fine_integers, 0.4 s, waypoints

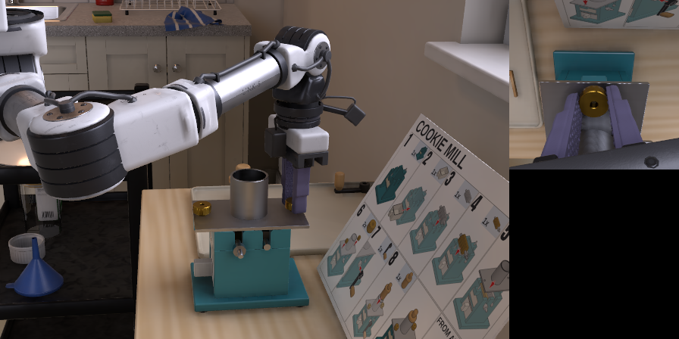R 597 -256 147, 0 0 -100, -12 -99 0, 25. Base. Camera 87 -1064 554, 45 82 -35, 88 -47 2
59704,-25640,14704,31354,-1835,-62,2488,0,0,0

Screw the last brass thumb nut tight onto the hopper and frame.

59707,-25631,14700,28168,-13931,-59,1697,-5,2,0
